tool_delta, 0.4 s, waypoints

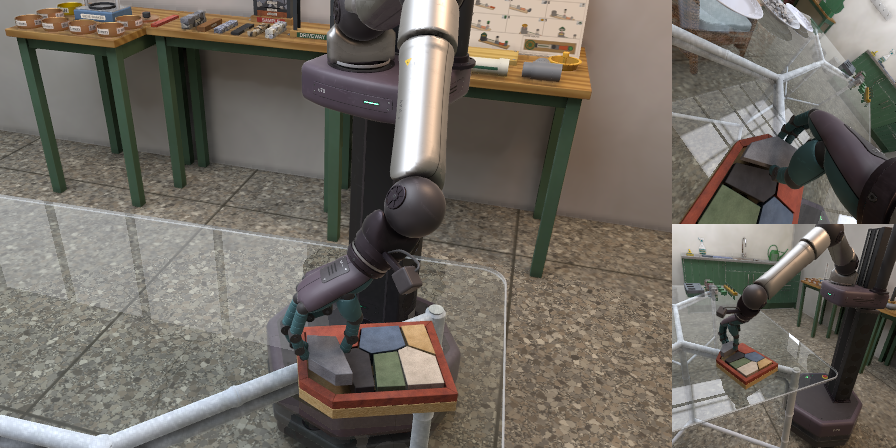R -6 585 655, 0 100 0, -99 0 -11, 41, tips 15 17 124, 23 74 125, 6 73 125, -10 42 56, -22 42 51. Base. Camera 659, 1 51 86, 100 -2 0

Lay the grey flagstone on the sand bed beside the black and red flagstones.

R500500504501501499485t501519496i499491498m500491498r500500500l500500500 B500500500
